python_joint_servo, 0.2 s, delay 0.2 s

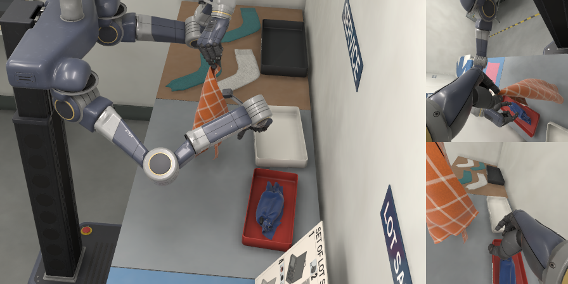R joints 25 72 -57 62 93 -85 -26, 553 -58 1041, -30 17 -94, 44 90 3, 24, tips 15 20 124, 15 74 126, 6 44 74, -10 40 66, -21 39 60. L joints 9 88 -33 75 97 -115 -64, 448 13 1229, 29 -14 -95, 64 76 8, 0, tips 13 -38 125, 17 -50 125, 6 -45 62, -10 -43 56, -22 -42 51. Torso joints 606. Base. Camera 508 -1518 2175, -3 78 -63, 100 7 4
right.servo_j([0.428, 1.255, -0.987, 1.087, 1.628, -1.491, -0.451])
right.gripper.move(0.024)
right.move_thumb(0.015, 0.020, 0.124)
right.move_index(0.015, 0.074, 0.126)
right.move_middle(0.006, 0.044, 0.074)
right.move_ring(-0.010, 0.040, 0.066)
right.move_little(-0.021, 0.039, 0.060)
left.servo_j([0.161, 1.527, -0.578, 1.308, 1.686, -2.012, -1.124])
left.gripper.move(0.000)
left.move_thumb(0.013, -0.038, 0.125)
left.move_index(0.017, -0.050, 0.125)
left.move_middle(0.006, -0.045, 0.062)
left.move_ring(-0.010, -0.043, 0.056)
left.move_little(-0.022, -0.042, 0.051)
torso.move(0.606)
base.move(0.000, 0.000, 0.000)

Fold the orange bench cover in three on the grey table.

right.servo_j([0.289, 1.333, -0.974, 0.922, 1.689, -1.593, -0.691])
right.move_index(0.015, 0.074, 0.125)
right.move_middle(0.006, 0.044, 0.075)
left.servo_j([0.180, 1.581, -0.661, 1.273, 1.776, -2.008, -1.209])
left.move_thumb(0.016, -0.051, 0.121)
left.move_index(0.019, -0.040, 0.122)
left.move_middle(0.007, -0.044, 0.063)
left.move_ring(-0.011, -0.044, 0.055)
left.move_little(-0.021, -0.041, 0.051)
